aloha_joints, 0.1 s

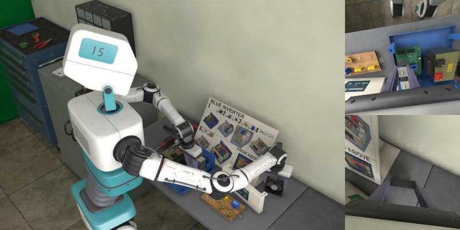R joints 64 41 -57 51 -106 70 -26, 656 -382 68, 31 17 -94, 48 -88 0, 79. L joints 82 -6 -96 88 -109 88 -74, 394 -100 90, 19 4 -98, -17 99 1, 27. Torso joints 377. Base. Camera -339 -1123 1285, 43 69 -58, 84 -55 -4
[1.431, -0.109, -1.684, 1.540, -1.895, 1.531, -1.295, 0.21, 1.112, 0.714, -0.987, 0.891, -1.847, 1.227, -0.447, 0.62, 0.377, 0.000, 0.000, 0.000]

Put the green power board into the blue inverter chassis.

[1.428, -0.110, -1.690, 1.542, -1.903, 1.529, -1.290, 0.00, 1.111, 0.714, -0.987, 0.891, -1.848, 1.227, -0.447, 0.54, 0.377, 0.000, 0.000, 0.000]
